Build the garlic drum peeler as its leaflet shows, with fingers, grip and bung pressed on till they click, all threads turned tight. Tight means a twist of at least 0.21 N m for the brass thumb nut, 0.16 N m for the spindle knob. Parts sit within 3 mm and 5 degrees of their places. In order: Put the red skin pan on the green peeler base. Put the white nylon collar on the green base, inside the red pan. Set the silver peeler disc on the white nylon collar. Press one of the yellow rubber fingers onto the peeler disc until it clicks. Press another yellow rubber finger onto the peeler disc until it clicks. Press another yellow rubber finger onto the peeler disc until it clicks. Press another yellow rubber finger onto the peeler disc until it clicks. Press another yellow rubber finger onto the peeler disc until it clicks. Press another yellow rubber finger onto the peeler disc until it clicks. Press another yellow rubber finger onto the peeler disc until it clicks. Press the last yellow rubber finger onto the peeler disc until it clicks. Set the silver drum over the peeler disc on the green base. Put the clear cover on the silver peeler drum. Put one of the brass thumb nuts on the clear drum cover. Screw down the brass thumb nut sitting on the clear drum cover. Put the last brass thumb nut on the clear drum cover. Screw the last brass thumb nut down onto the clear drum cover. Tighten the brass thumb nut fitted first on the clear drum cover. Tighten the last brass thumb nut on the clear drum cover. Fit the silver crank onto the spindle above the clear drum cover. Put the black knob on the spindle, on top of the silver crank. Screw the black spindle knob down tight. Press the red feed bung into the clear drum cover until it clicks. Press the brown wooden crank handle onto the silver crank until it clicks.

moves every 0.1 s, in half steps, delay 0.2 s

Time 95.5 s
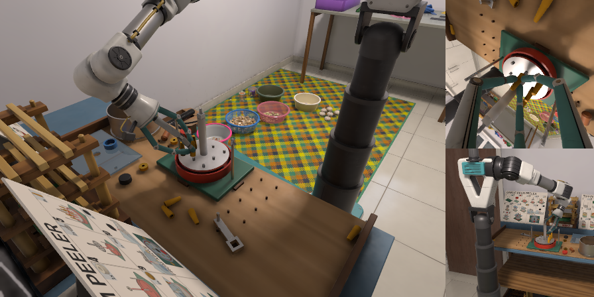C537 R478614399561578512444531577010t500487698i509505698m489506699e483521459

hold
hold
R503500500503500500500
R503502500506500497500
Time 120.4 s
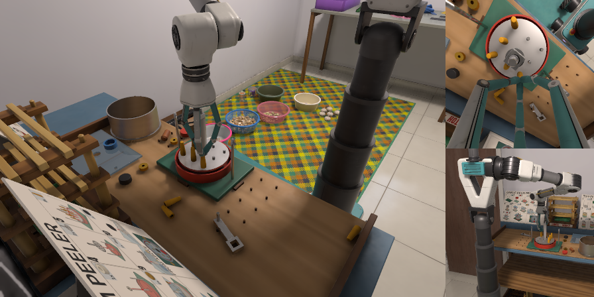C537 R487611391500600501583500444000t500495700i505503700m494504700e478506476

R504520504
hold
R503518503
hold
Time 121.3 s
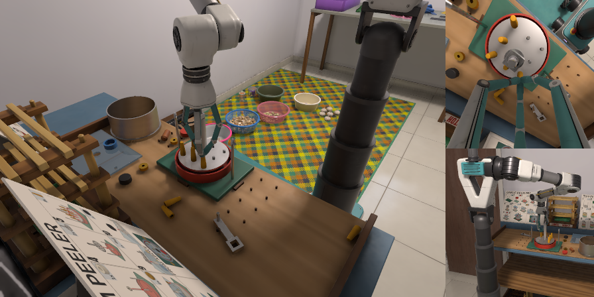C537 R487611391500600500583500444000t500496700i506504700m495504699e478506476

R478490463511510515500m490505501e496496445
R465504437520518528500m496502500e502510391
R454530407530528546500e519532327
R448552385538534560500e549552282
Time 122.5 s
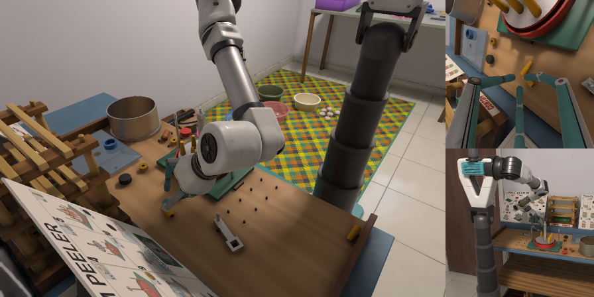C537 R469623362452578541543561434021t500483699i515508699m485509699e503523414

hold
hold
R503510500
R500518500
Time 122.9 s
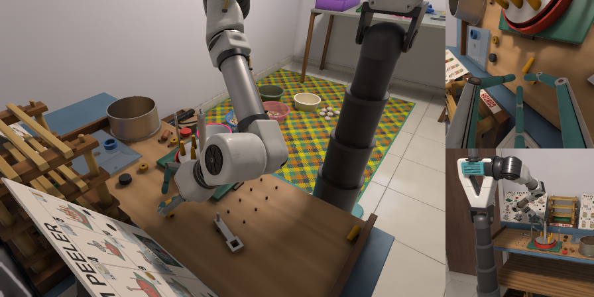C537 R467623362449575542539564434021t500483699i515508699m485509699e505524411

R497532503499500499500
R494544505499502499500
R493548507
R493546507
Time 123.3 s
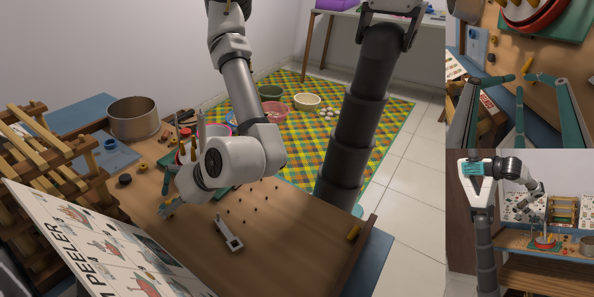C537 R467625362449575542539564434021t500483699i515508699m485509699e507526411

R493536507
R496524504t500502500i498499500m502499500
R500514503t500504500i496498500m504498500
R501508501500498500500t500504500i496498500
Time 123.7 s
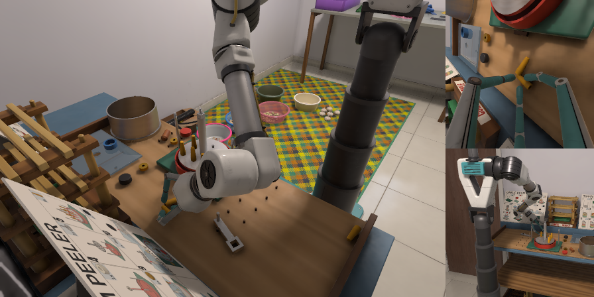C537 R465633363450576542539563433021t500483699i515508699m485509699e511530410

Rt500500501i500501500m500501500
R501506501500500500500t500503499i495498498m505498498
Rt500507497i490495496m510495496
Rt500509496i487494495m513493495
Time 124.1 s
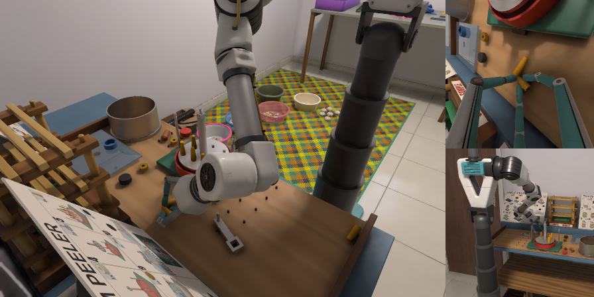C537 R465634363450576542540563433015t500486700i512506699m487507699e512531410

hold
Rm513495496
hold
Rt500503499m514496495
Ri488496496
hold
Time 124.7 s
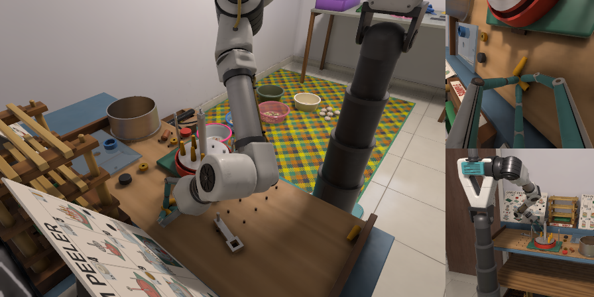C537 R465635363450576542540563433008t500492697i510504698m488504698e512531410

R501498501i488497496
R501496501
R501488501
R500480503499502501500
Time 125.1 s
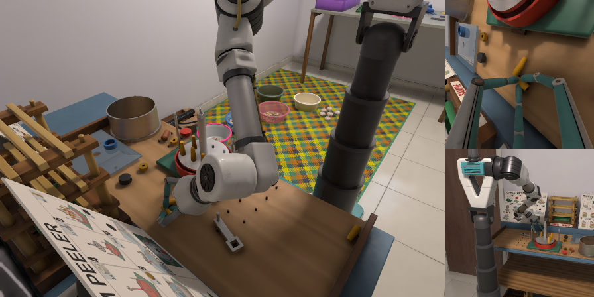C537 R465635363450576542540563433008t500492697i510503698m488504698e512531410

R492470512497510500500
R481464530495522497500e450466526
R465466553493536495500i487497496
R449474572495546494500t500502500i487498496
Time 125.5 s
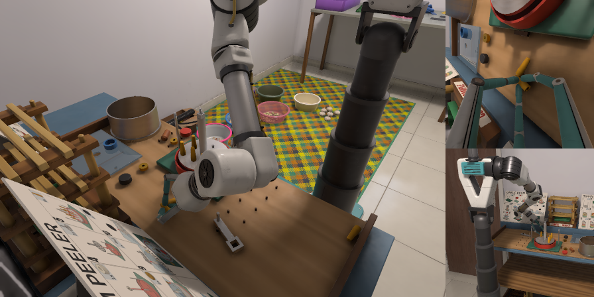C537 R465632364450576542539563432008t500492697i510503698m488505698e509529411

R448494579500548497500
R452514573504538502500m514497495
R469532555507526505500
R481538536507512505500m515497495
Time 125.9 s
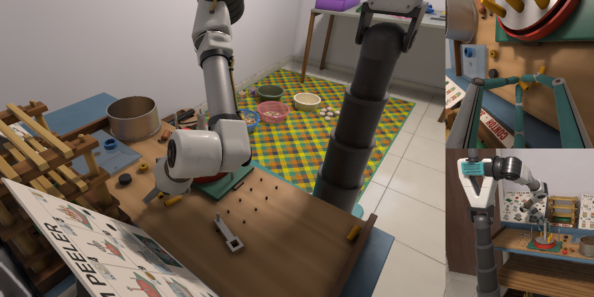C537 R458628374462578549524560423008t500492697i510504698m488504698e502526417

R492532518
R498522507i486498495
R501514501501500501500
hold
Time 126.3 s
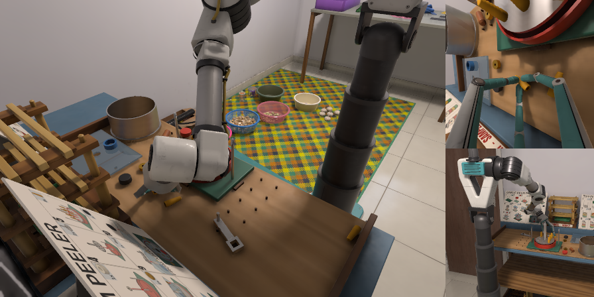C537 R454633382467576556514563423008t500492697i510504698m489505698e507530415

hold
hold
hold
Rt500501500i489499497m511497497
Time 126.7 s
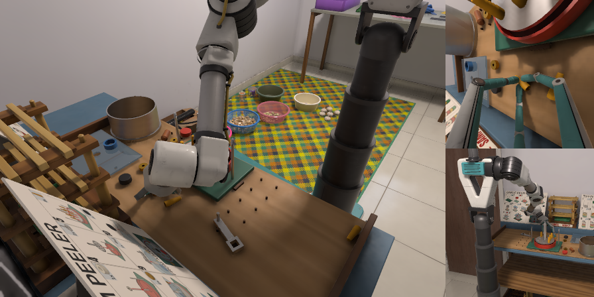C537 R454634382467575557514563424008t500492697i510504698m489505698e509531413

Ri496500499m504499499
R503496500t500499500i501500500m499500500
R503490500i501500500m499501500
Rt500498500i501501500m499501500
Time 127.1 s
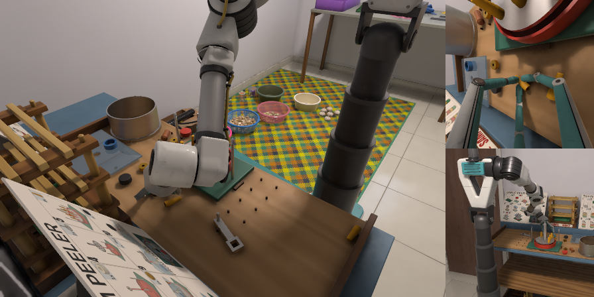C537 R454635382467575557514563424009t500492697i510504698m488505699e509531413

R501494501t500497500i502502500m499501500
Rt500493501i505504500m496503500
Rt500491501i506504500m495504500
Rt500492501i504504500m497503500
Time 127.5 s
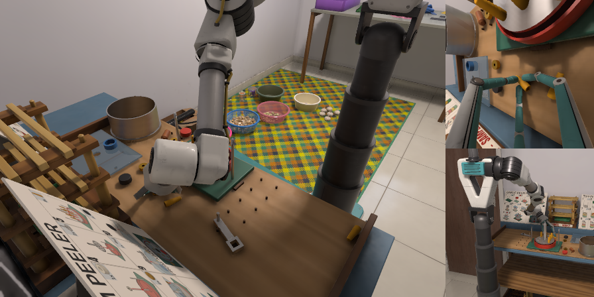C537 R454633382467576556514563424013t500490697i512505699m486507699e508531414

Rt500495501i502503501
R503498500
R503492500m499501501
R503484500499498499500
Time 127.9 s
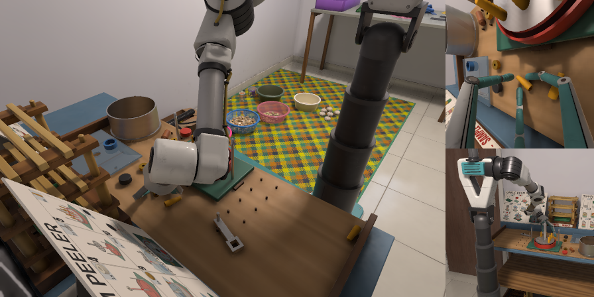C537 R454633382467576556514563424029t500479699i518510699m482510699e508531414

R501474501496496496500
R500470506488490487500t500504500i496498500m504498500e428458557
R497470511477480475500t500503499i495497498m506497498e403442598
R495472518464466460500t500501500i499499500m502499500
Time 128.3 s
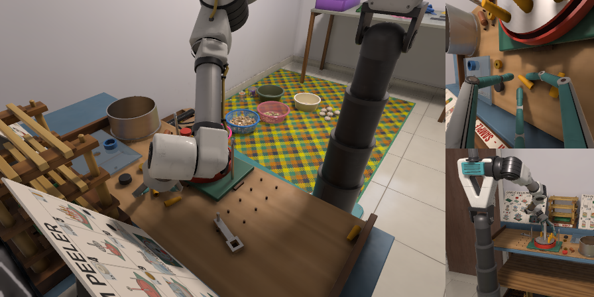C537 R454631382467577555516562423030t500479699i518511700m481511700e505529416

R493478525452452449500t500501500i498499500m502499500
R493480528442442447500t500505499i494496498m506496498
R493484528433436450500t500499500i499500500m501499500
R492486526429432457500t500499501i502501501m498501501
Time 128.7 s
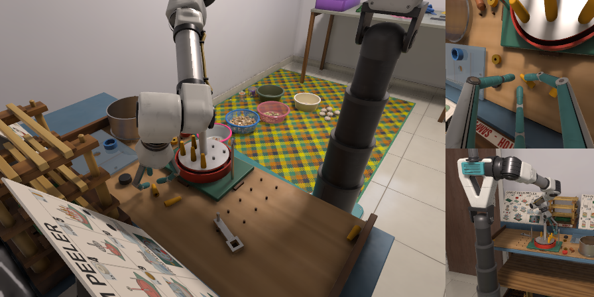C537 R453628384477592532543540419021t500482699i514508699m485509699e488520436

R492490526426430462500
R492492524425434471500
R492494524427440479500
R490496519430446488500
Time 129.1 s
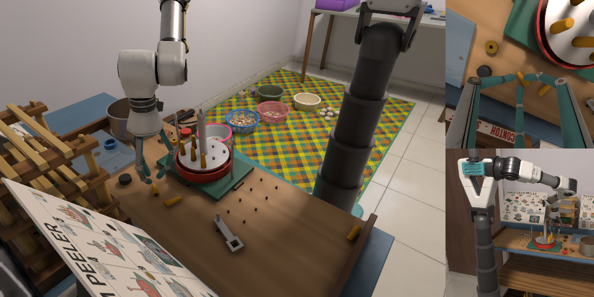C537 R453626385497599489576495435021t500483699i514508699m485508699e479513468

R488498519432452494500
R489500518434456498500e524530557
R491500516438464500500e532552544
R494500514448470501500e534558532
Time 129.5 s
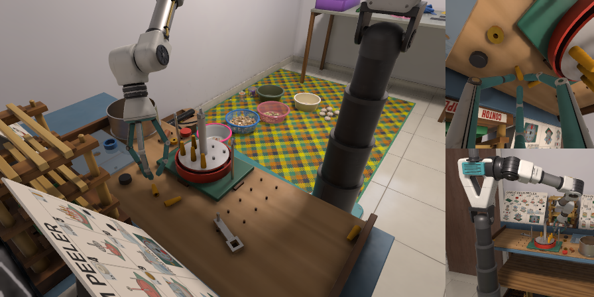C537 R452625386514588454590469469021t500483700i514508699m485509700e481511485

R498498510462480502500
hold
R503498500
hold
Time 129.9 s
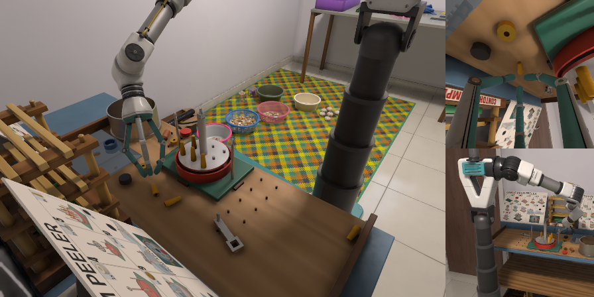C537 R451624387522572434593464492021t500483700i514508699m485509700e485519491

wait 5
R504502499
hold
hold
hold
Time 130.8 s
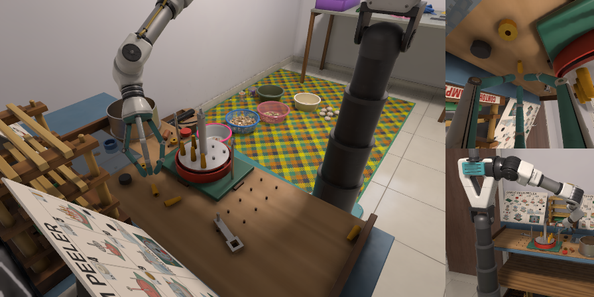C537 R451624387523571433593465494021t500483700i514508699m485509700e486520492

R506506497500496500500
R507516493500494500500
R508530485499490501500
R508542479499490501500
R510546481
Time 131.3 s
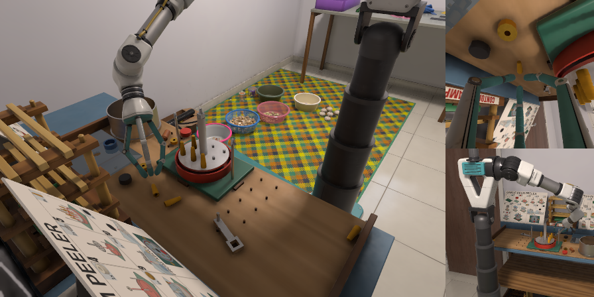C537 R452625386524571433593464496021t500483700i514508699m485509700e486521490

R509546484500496500500
R506534489
R506524492t500503500i498499500m502499500
Rt500505500i496498500m504497500
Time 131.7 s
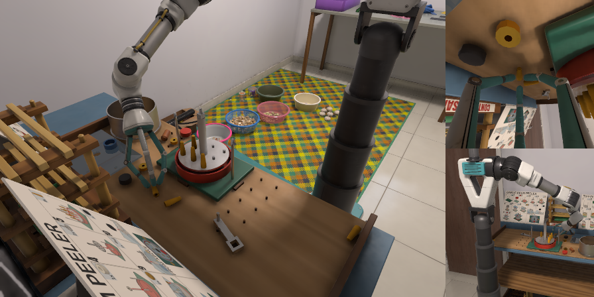C537 R453632383527570434593464500021t500483700i514508699m485509700e488527483

R504506499501498501500t500505500m504497500
R503506500t500503499i496498499m504498499
Rt500506497i492494496m508496496
R506506500500500500500t500510496i487491494m512493494
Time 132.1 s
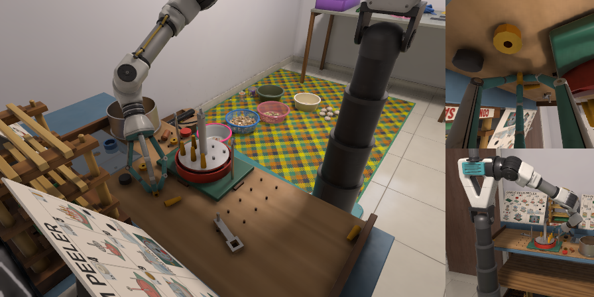C537 R453634382527570434594465500014t500486700i512508700m489506700e489529481

Rt500509497i488491495
R504504502m511494496
Ri490491496m510495497
hold
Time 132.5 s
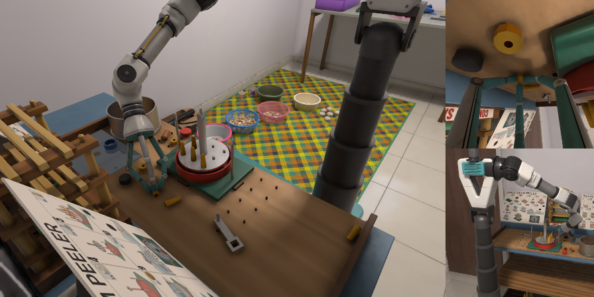C537 R453635382527570434594465501010t500488698i510507698m491505697e489530480

hold
R503498500
R503492500i490490495
R506476500504500502500
R508456500510502502500t500506498i492491496m506497498
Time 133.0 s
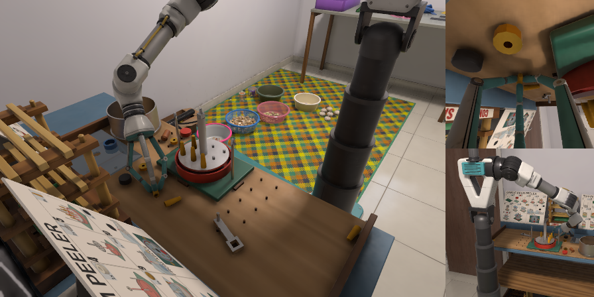C537 R454635382527570434594465501010t500488698i510507699m491505698e489530480

R518428500524502506500t500505499i494493497m503499499e465422539
R531408499541502509500
R547394498556504511500t500506498i493492497m504498499
R560392498567506515500t500508497i491491496m505497498
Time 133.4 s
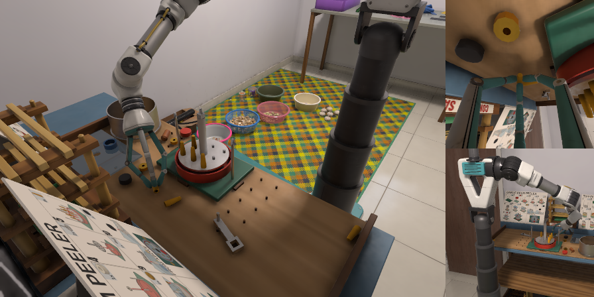C537 R454629383526574438594466499010t500488699i511506699m492504698e486524485

R568396498576508518500t500509496i490491495m506497497
R574404495584508524500t500509497i489490495m507496497
R582416496586510527500
R589430498588510529500
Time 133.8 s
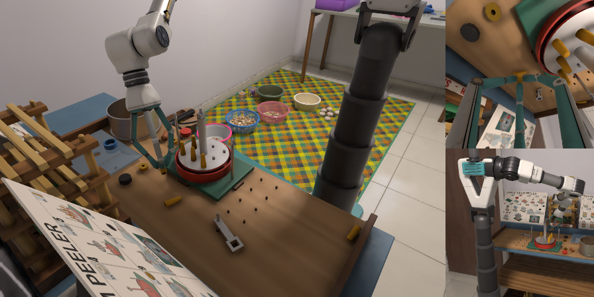C537 R462613384519592466596475487009t500488698i511506699m492504698e480509486

R596452511578508527500
R603476525565506522500e502502388
R606506540553506517500
R601534546542504514500
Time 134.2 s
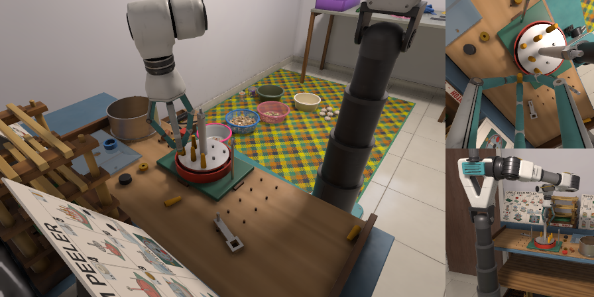C537 R475601387504599511597499475009t500488698i511506699m492504698e477506467

R583560541542504514500
R561574526549504515500
R539570511550504517500t500507498i491490496m504497499e545544379
R524556500543504515500t500506499i493492497m501499500e542524385
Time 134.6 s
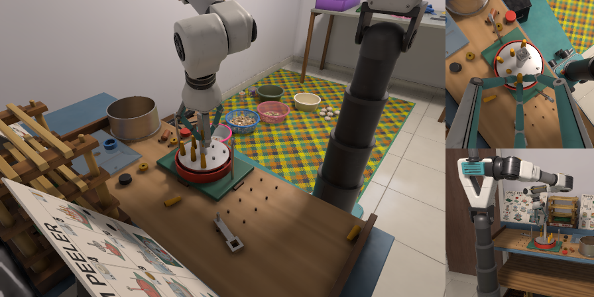C537 R490604395496593537596515474009t500488698i511506699m492504698e479510455

R513536496528502513500t500506498e527504419
hold
hold
hold
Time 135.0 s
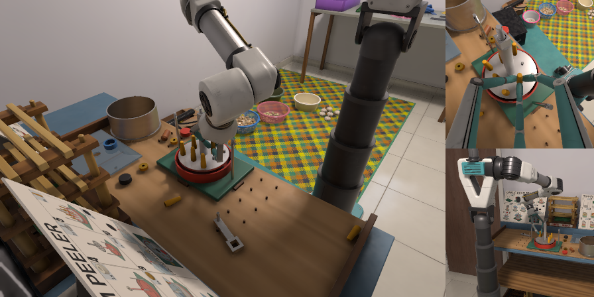C537 R495613398489580559593529478010t500487699i511506699m492504698e486516436

hold
hold
R503502500503500500500
R501504499
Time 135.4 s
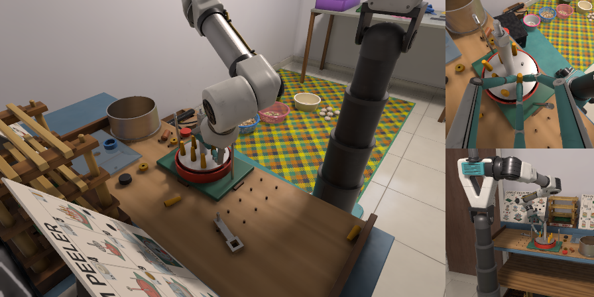C537 R495614398488579561593531478010t500487698i511506699m492504698e487516434

R503510497506500500500
R502514496506500500500
R502518496506500500500
R501520499
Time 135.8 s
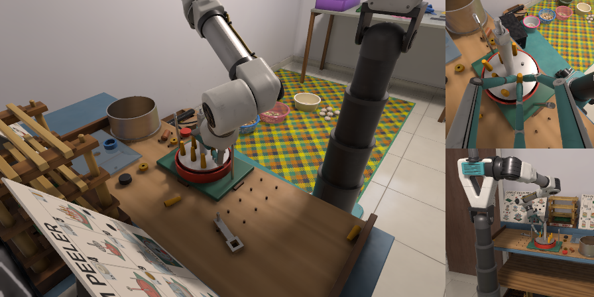C537 R495615398488577562593531479010t500487698i511506699m492504698e488517433

R500518500
R503516500
Rt500507498i493491496m500499500
hold
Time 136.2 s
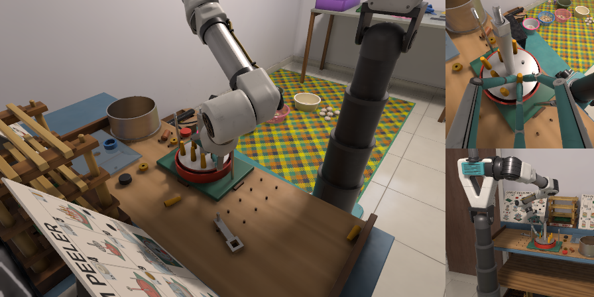C537 R494618398488576564593531480010t500487698i511506699m492504698e490519431

R503502500
hold
hold
Rt500504499i496496498
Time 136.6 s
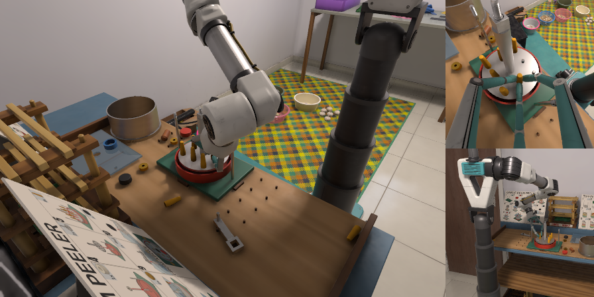C537 R494618398488576564593531480010t500487699i511506699m491504698e490519431

Rt500500501i500500501
Rt500499500i501500500m499501500
Rt500499500i501500500m498501500
R503500500501500499500t500498499i502501499m497502500
